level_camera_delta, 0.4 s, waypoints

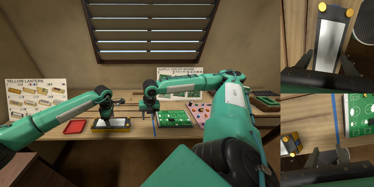R 49 443 389, 0 100 0, 100 0 2, 47. L -187 476 394, 0 100 0, 1 0 -100, 78. Base. Camera 548, 0 56 83, 100 0 0

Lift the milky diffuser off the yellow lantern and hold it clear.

R500500500 L499513500500500500500 B500500500
